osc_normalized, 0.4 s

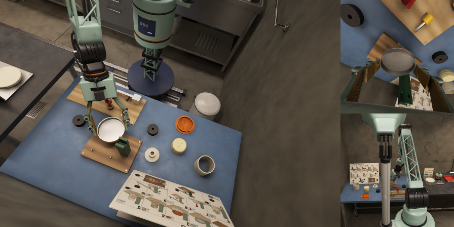R 874 139 97, 45 31 -84, -55 84 2, 121. Camera 1091 401 830, -48 -4 -88, -33 94 13

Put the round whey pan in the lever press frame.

[0.301, -0.022, -0.184, 0.001, -0.009, -0.042, -0.28]
